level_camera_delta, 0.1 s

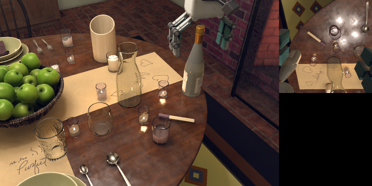R 152 366 617, 0 100 0, -97 0 -23, 120. Camera 778, 0 64 77, 100 1 0

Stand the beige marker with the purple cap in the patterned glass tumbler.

R500521500500500500500
